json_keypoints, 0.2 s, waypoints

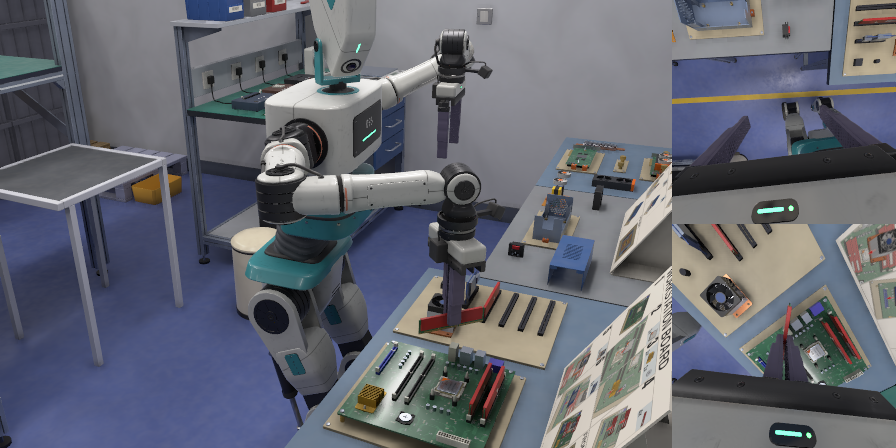R 449 -412 109, 1 -1 -100, 64 -77 1, 5. L 308 163 259, 0 0 -100, 0 -100 0, 128. Base. Camera 643 -1477 756, -34 85 -40, 93 36 -2
{"right": {"points": [448.1, -410.8, 228.7, 441.0, -402.1, 108.6, 456.9, -421.1, 108.9]}, "left": {"points": [307.6, 162.9, 378.5, 307.6, 88.8, 258.6, 307.6, 236.8, 258.4]}, "base": [0.0, 0.0, 0.000]}

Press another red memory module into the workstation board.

{"right": {"points": [438.3, -440.7, 223.8, 430.5, -435.4, 103.7, 447.1, -446.6, 103.8]}, "left": {"points": [307.9, 162.7, 378.5, 307.9, 88.7, 258.5, 307.8, 236.7, 258.5]}}
